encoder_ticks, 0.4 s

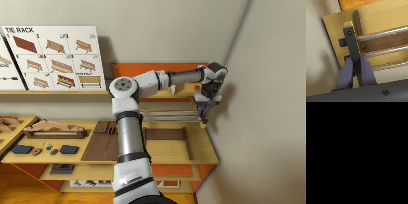R joints -21 105 87 96 -105 -91 -75, 700 -250 298, 0 0 -100, 0 100 0, 15. Torso joints 685. Base. Head 0 39. Camera 255 0 731, 78 0 -63, 0 -100 0
1810,3244,3039,3139,850,1012,1190,15,685,0,0,2048,2048,2493

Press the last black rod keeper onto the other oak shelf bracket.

1810,3243,3038,3137,851,1010,1191,27,685,0,0,2048,2048,2493
